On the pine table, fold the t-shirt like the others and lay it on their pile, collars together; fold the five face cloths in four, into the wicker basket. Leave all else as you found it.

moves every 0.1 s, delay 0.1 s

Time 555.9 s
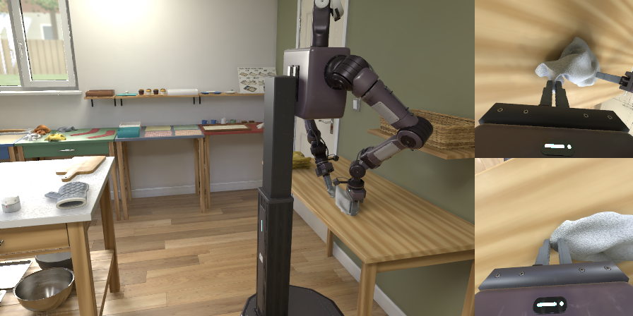C515 R633668616501600507503492600015e655560548 L621659669524586454518450415006e586539742

hold
hold
R499502498500500500492
R499502498500500500492
R499501497499500500492
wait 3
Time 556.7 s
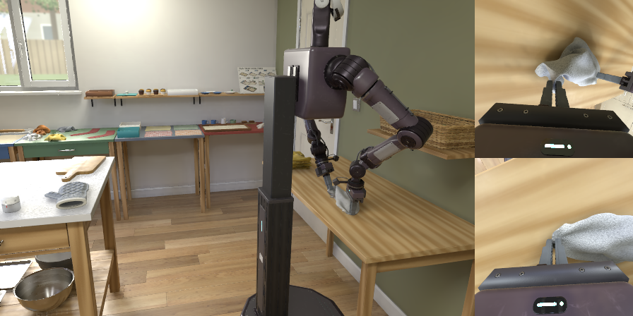C515 R633668616500600507503493600005e655560548 L621659669524586454518450415006e586539742

R500502498500500500495
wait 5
L499499499500500500539
hold
hold
L500500499
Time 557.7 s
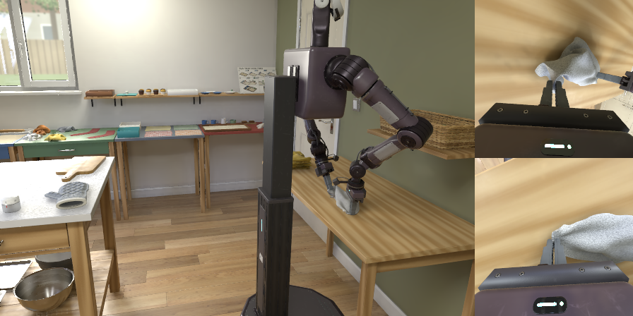C515 R633668616500600508503492600002e655560548 L621659669524586454518450415006e586539742

hold
hold
hold
hold
hold
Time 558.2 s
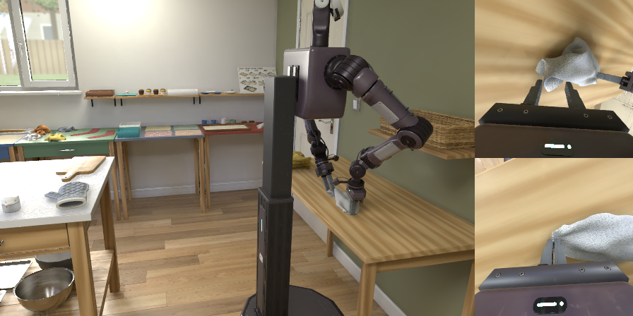C515 R633668616500600508503492600002e655560548 L621659669524586454518450415045e586539742

hold
hold
hold
L499499498
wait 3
R500497498 L498495501
R500490499 L497489504
R500482501 L495483507
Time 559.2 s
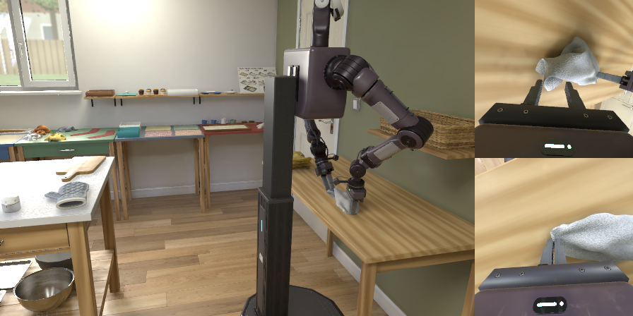C515 R633667616500600507503493600002e655560548 L621658669524586454518450415045e586538743

R500475502 L493479510
R501471502500503500500 L493480510498497502500
R502470502501506500500 L496482509496494504500
R503471502501509501500 L498485509494491506500
R504472501502512501500e504492494 L500487509492489508500
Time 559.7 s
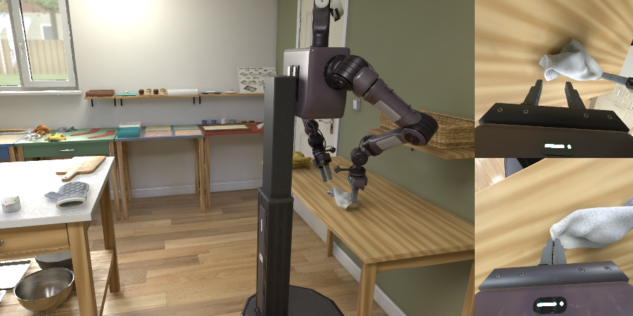C515 R634653618501600508509491599002e657557545 L618648675524585452525447419045e577529746

R505472501502514500500 L501489509490488509500
R505473501502514500500 L502490508490488509500
R505474501502513501500 L503490507491487509500
R506474501502513501500 L504490507491487509500
R506473501502514500500 L505491507491488508500
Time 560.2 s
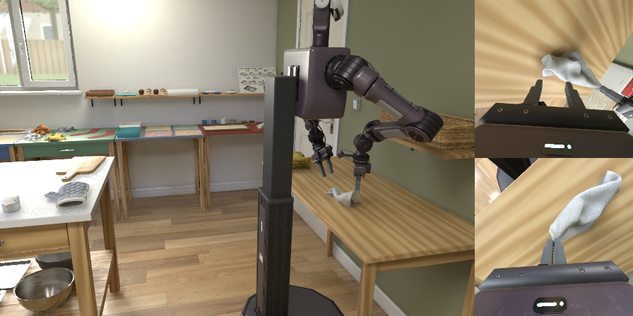C515 R637638619502599512534488593002e659553541 L620642680522579443552441438045e572524747

R507473501502514500500 L506492506491488508500
R507473501502513500500e510487503 L507492505491487509500
R506473501502513501500e514480505 L507492503491488509500
R506472501502513501500e517473507 L506492502490488509500
R505471501502514501500e517470509 L506492500490489510500
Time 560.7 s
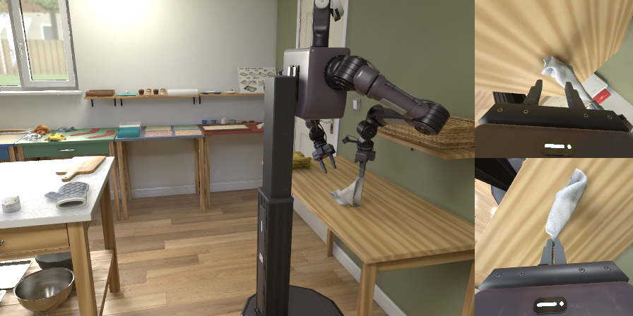C515 R641623620505599515557485581002e663547541 L624638683524572435574443464045e570522748

R505471500502514501500e516468507 L506492499491491511500
R505471500502514502500e514465507 L507492497491492511500
R505470499502514502500e513462504 L506492496490493512500
R505470499501514502500e511461505 L506492495490493512500
R505470499501514502500e509461503 L508492494490493512500
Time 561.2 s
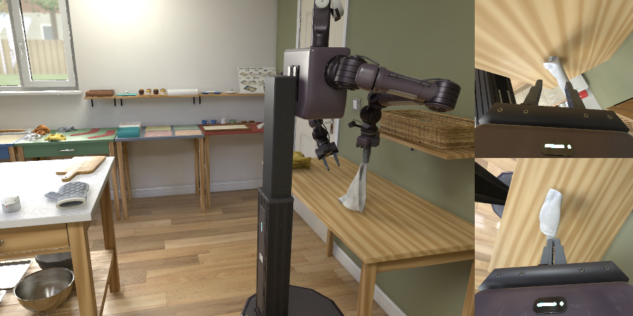C515 R644607621507598517576483563002e671529544 L627633683520564426589457487045e572523748

R505469498502514502500e505459499 L508493493490493512500
R505469498502514502500e502458497 L508492492490493512500e505505499
R506468498502514502500e499457497 L509492491490493511500e510506499
R505469498502514502500e496462495 L509493490490493511500e512506499
R505469497502514502500e494473491 L510493490490493512500
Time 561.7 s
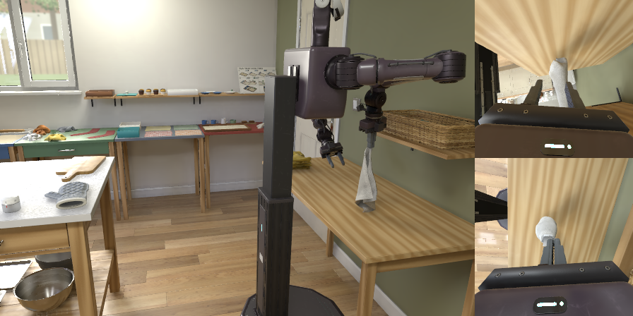C515 R648589621508598519590485540002e673506544 L632630679518553417597478507045e576526747

R506469497502513502500e492477491 L510493488491493512500
R505472498502511501500e492474491 L510494489492493510500
R503478498501509501500e493479495 L507495490493495507500
R501485498501506501500e495490496 L504497493495497505500
R500493499e498497496
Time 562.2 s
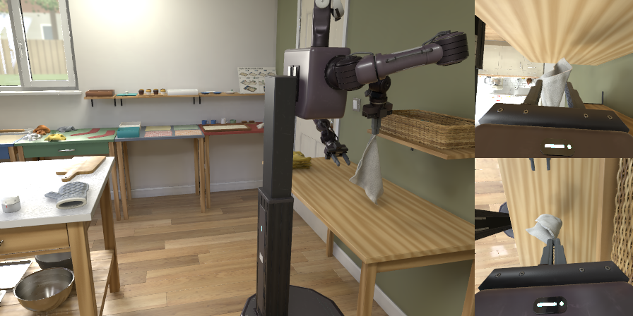C515 R651575620510598520597486520002e669491540 L638627674519543411598498520045e580529746

R500498499500501500500
R500500498500501500500
L499499499
hold
hold
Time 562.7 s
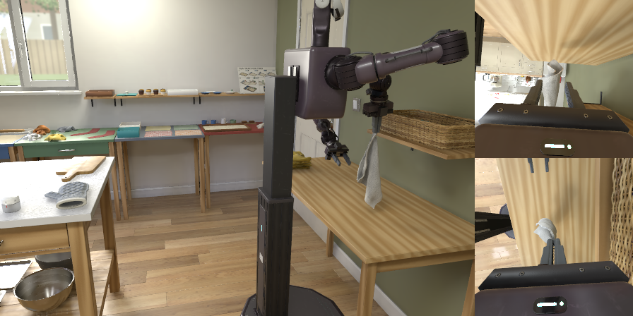C515 R651574620510597520597486518002e669490539 L638627674519542411598499520045e581530746

hold
R499499499
hold
hold
hold
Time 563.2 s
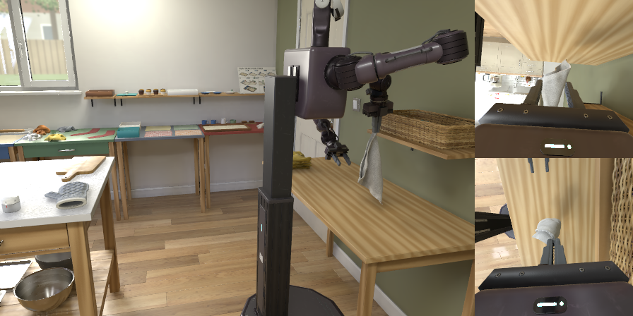C515 R651574620510597520597486518002e669490539 L638627674519542411598499520045e581530746

hold
hold
hold
hold
hold
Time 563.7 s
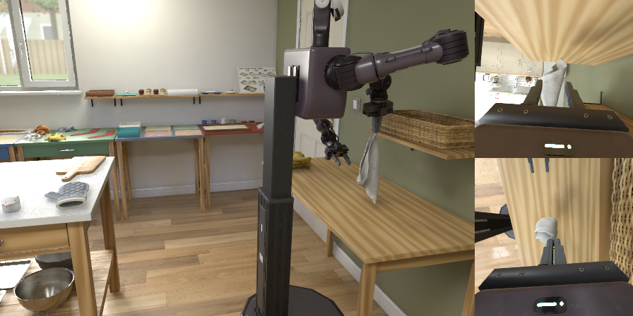C515 R651574620510597520597486518002e669490539 L638627674519542411598499520045e581530746

hold
hold
hold
hold
hold
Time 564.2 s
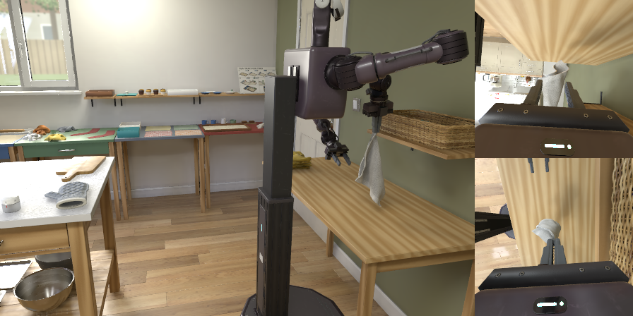C515 R651574620510597520597486518002e669490539 L638627674519542411598499520045e581530746

hold
hold
hold
hold
hold
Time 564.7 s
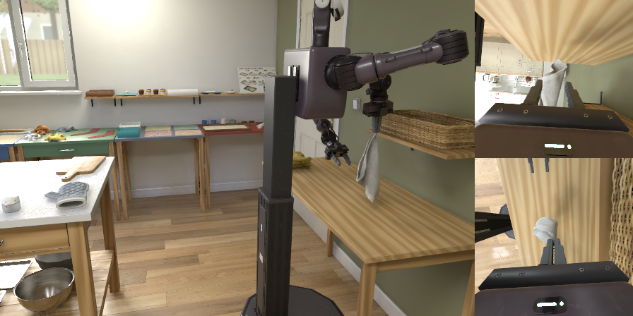C515 R651574620510597520597486518002e669490539 L638627674519542411598499520045e581530746

hold
hold
hold
hold
hold
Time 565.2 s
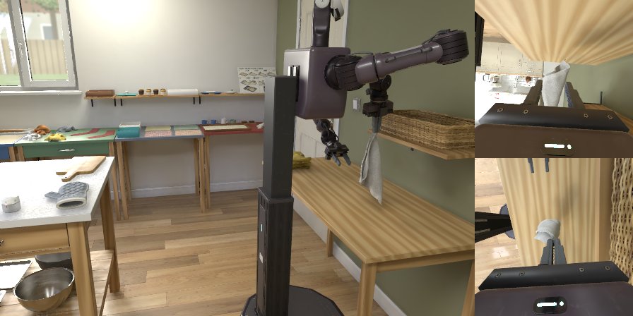C515 R651574620510597520597486518002e669490539 L638627674519542411598499520045e581530746

hold
hold
hold
hold
hold
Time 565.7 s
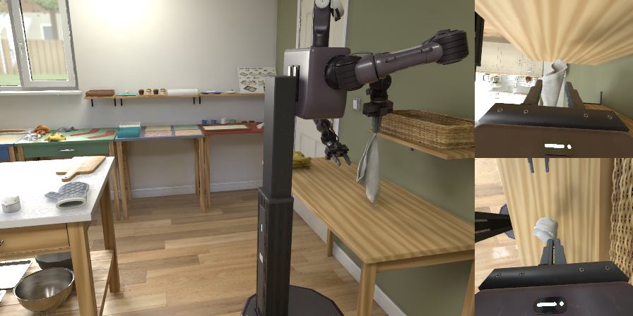C515 R651574620510597520597486518002e669490539 L638627674519542411598499520045e581530746

hold
hold
hold
hold
hold
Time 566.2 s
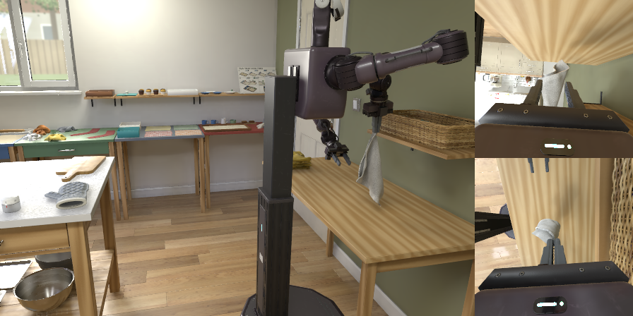C515 R651574620510597520597486518002e669490539 L638627674519542411598499520045e581530746

hold
hold
hold
hold
hold
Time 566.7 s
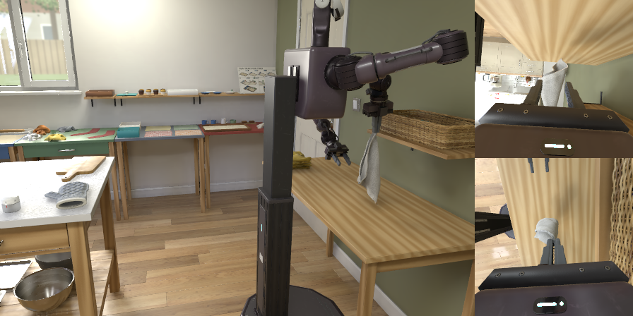C515 R651574620510597520597486518002e669490539 L638627674519542411598499520045e581530746

hold
hold
hold
hold
hold
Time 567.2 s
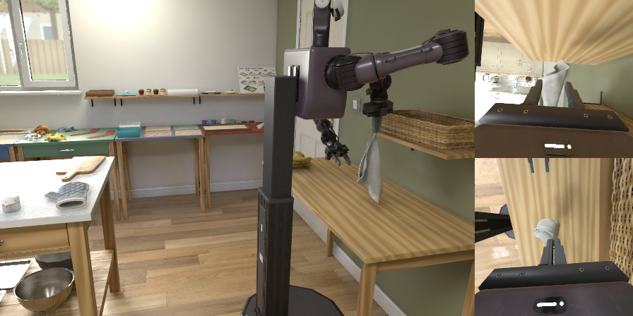C515 R651574620510597520597486518002e669490539 L638627674519542411598499520045e581530746

hold
hold
hold
hold
hold
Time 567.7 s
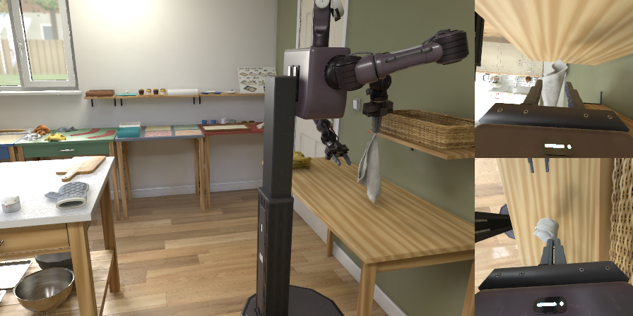C515 R651574620510597520597486518002e669490539 L638627674519542411598499520045e581530746

hold
hold
hold
hold
hold
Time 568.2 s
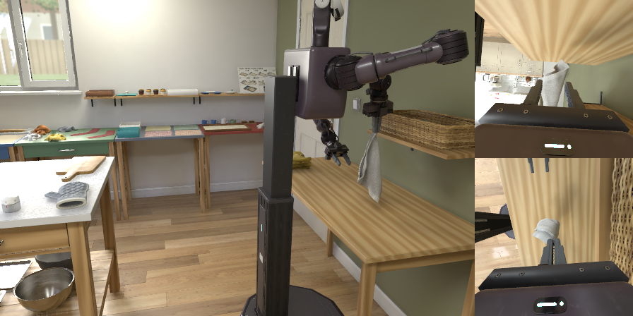C515 R651574620510597520597486518002e669490539 L638627674519542411598499520045e581530746

hold
hold
hold
hold
hold
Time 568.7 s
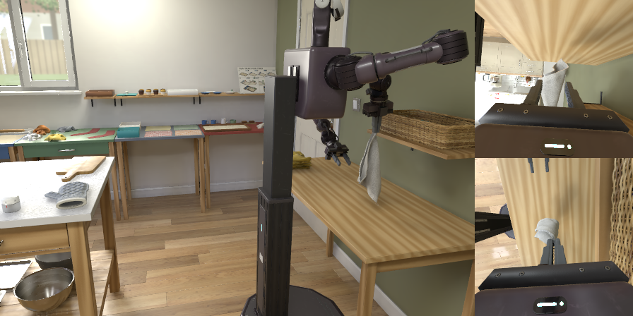C515 R651574620510597520597486518002e669490539 L638627674519542411598499520045e581530746

hold
hold
hold
hold
hold
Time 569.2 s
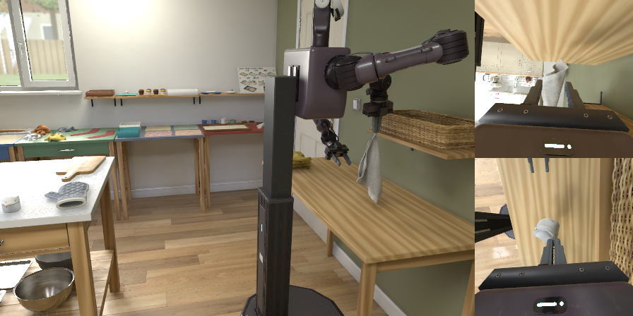C515 R651574620510597520597486518002e669490539 L638627674519542411598499520045e581530746

hold
hold
hold
hold
hold
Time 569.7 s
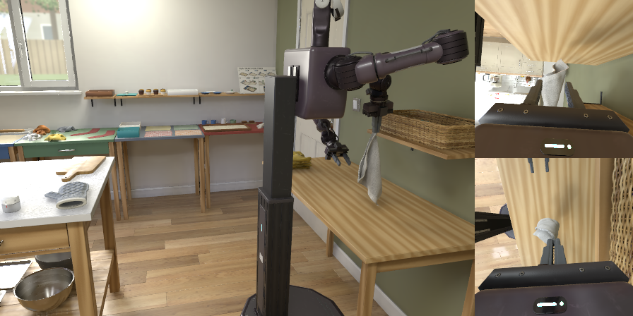C515 R651574620510597520597486518002e669490539 L638627674519542411598499520045e581530746

hold
hold
hold
hold
hold
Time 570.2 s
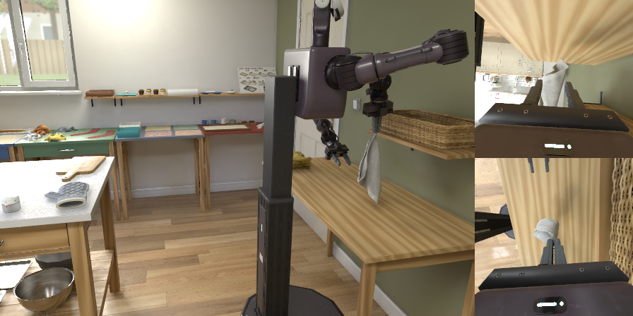C515 R651574620510597520597486518002e669490539 L638627674519542411598499520045e581530746

hold
hold
hold
hold
hold
hold
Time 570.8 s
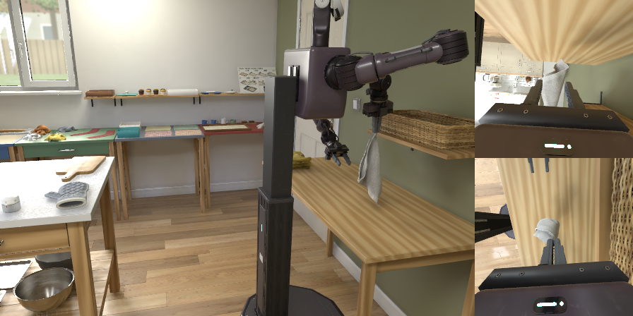C515 R651574620510597520597486518002e669490539 L638627674519542411598499520045e581530746

hold
hold
hold
hold
hold
hold
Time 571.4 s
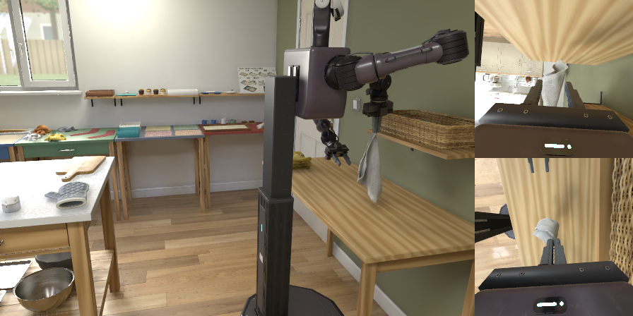C515 R651574620510597520597486518002e669490539 L638627674519542411598499520045e581530746

hold
hold
hold
hold
hold
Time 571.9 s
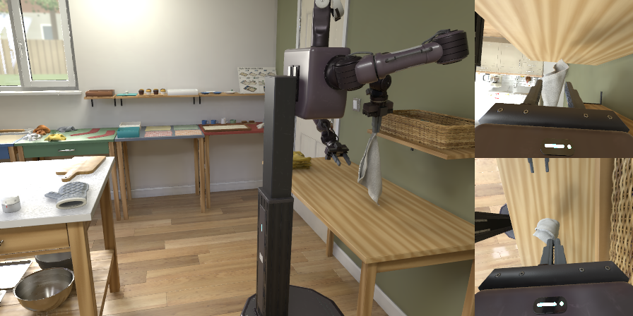C515 R651574620510597520597486518002e669490539 L638627674519542411598499520045e581530746

hold
hold
hold
hold
R499500499500497499500
R499500499499494499500
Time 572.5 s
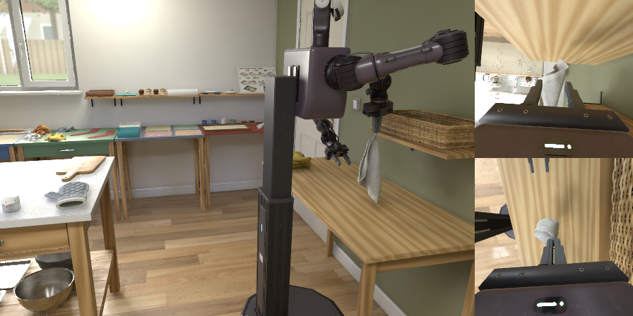C515 R651574620510597520597486518002e669490539 L638627674519542411598499520045e581530746

R499499498499490498500
R499499498499486497500
R499499499499483496500
R499500499498481496500
R499500498498481496500
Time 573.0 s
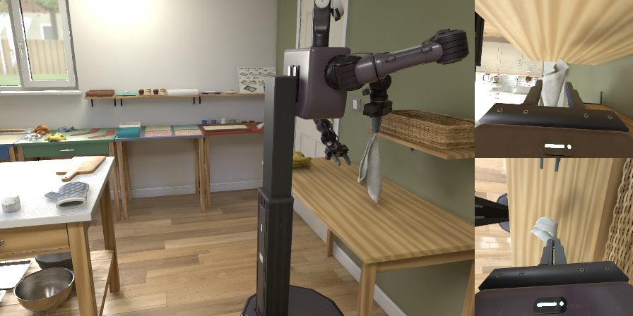C515 R651574620510597520590482539002e669490539 L638627674519542411598499520045e581530746

R499499498498481496500
R499499499498481496500e499496500
R499500499498481496500
R499499499499481496500
R499499499499481496500
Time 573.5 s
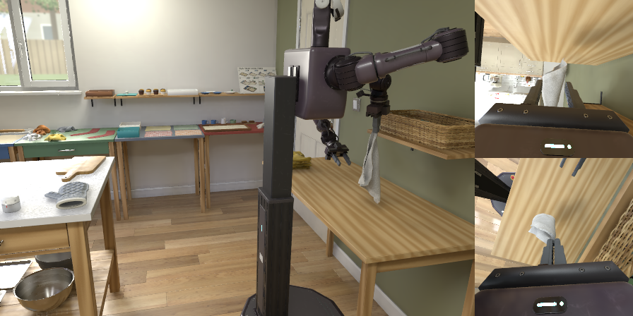C515 R651574620510598520569479570002e668489540 L638627674519542411598499520045e581530746

R499499498498481496500
R499499498498482496500
R499500499498482496500e500496500
R498500499498481496500
R499499499499481496500
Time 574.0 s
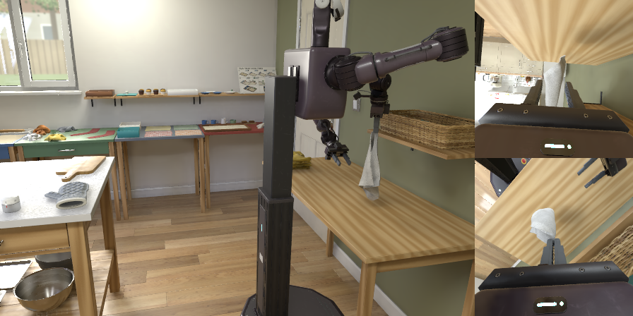C515 R651574620510598520539478590002e668488540 L638627674519542411598499520045e581530746

R499499498499481496500
R499500498498481496500
R499500499498481496500
R499499499498482496500
R499499499498482496500e499495500
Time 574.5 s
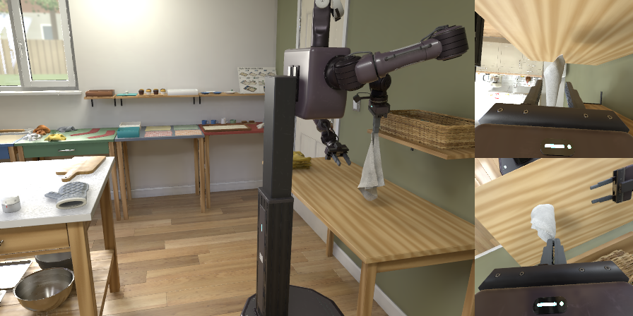C515 R651574620510597520502480598002e668487540 L638627674519542411598499520045e581530746

R499499499498481496500
R499499499499481497500
R499500498499481497500
R499500498498481496500
R499499498498481496500
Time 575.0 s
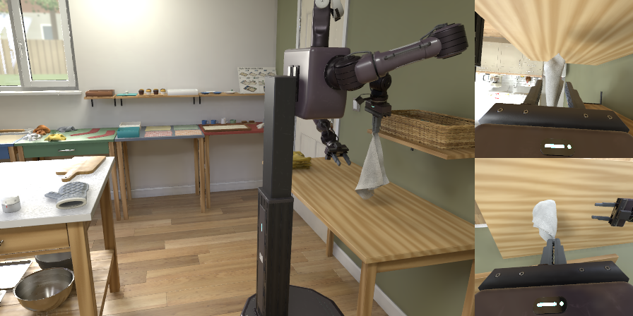C515 R651574620510597520467484593002e667486539 L638627674519542411598499520045e581530746

R499499499498482496500
R499500499498482496500
R499500499499481496500e498496500
R499499498499481496500
R499499498498481496500
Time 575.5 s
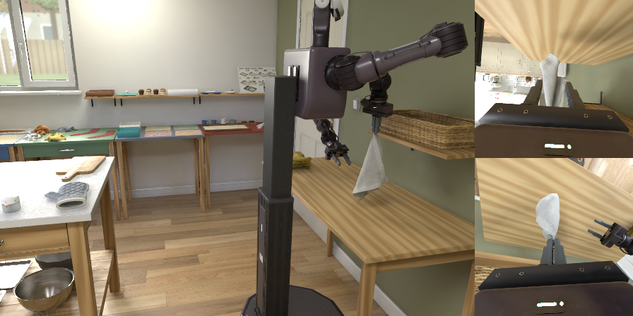C515 R651574620510598520435491576002e667484540 L638627674519542411598499520045e581530746

R499499498498481496500
R499499499498481496500
R499500499498481496500
R499500499499481496500
R499499499499482496500
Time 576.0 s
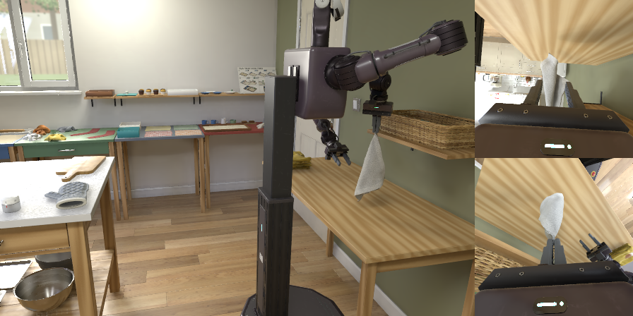C515 R651574620510598519412500548002e667483540 L638627674519542411598499520045e581530746

R499499498498482496500
R499499498498481496500e498496501
R499499499498481497500
R498500499498481497500
R499500499499481496500
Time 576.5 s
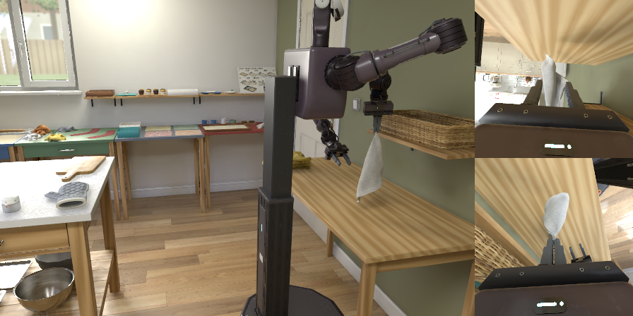C515 R651574620510598520401507514002e666482540 L638627674519542411598499520045e581530746

R499499498499481496500
R499499498498482496500
R499500498498482496500
R499500499498481496500e499496501
R499499499498481496500
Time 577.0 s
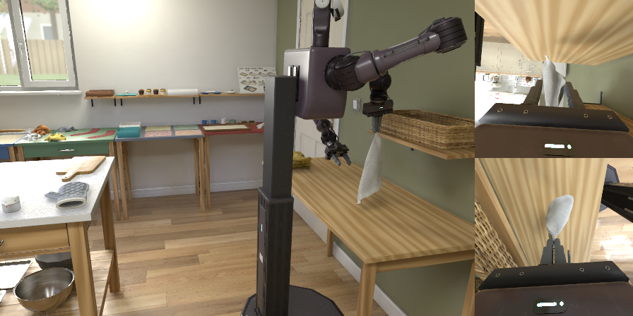C515 R651574620510597520403514479002e666481540 L638627674519542411598499520045e581530746

R499499499498481496500
R499499499499481496500
R499499498499482496500
R499500498498482497500
R499500499498484497500
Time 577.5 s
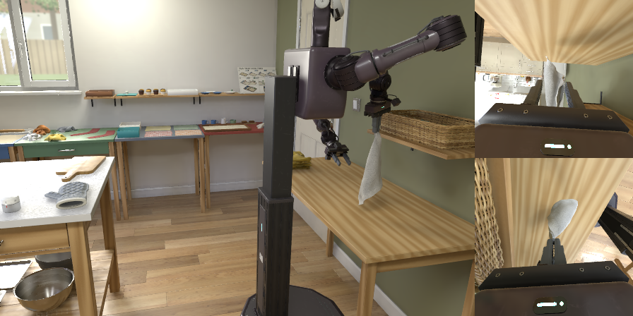C515 R651574620510597520418520446002e665480540 L638627674519542411598499520045e581530746

R499499499499488497500
R499499499499491498500
hold
hold
hold
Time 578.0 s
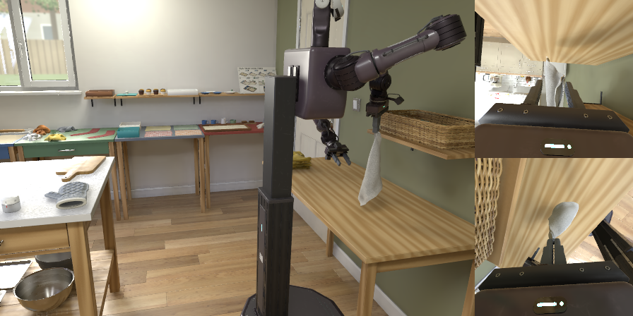C515 R651574620510598520432521430002e665479541 L638627674519542411598499520045e581530746

hold
hold
R498499498
hold
hold
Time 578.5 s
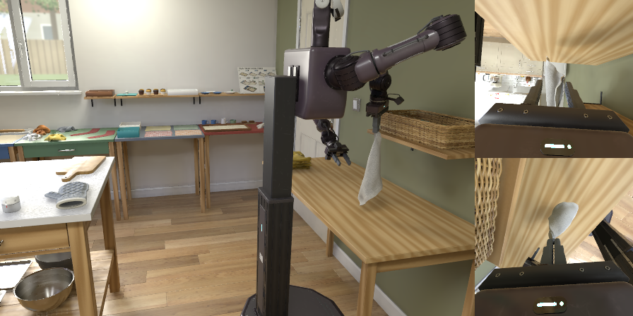C515 R651574620510598520432521430002e665479541 L638627674519542411598499520045e581530746

hold
hold
hold
hold
hold
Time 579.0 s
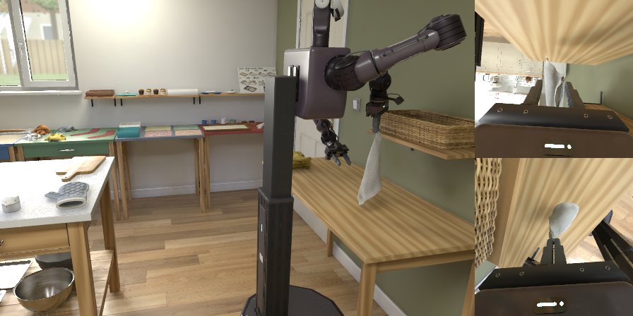C515 R651574620510598520432521430002e665479541 L638627674519542411598499520045e581530746

hold
hold
hold
hold
hold
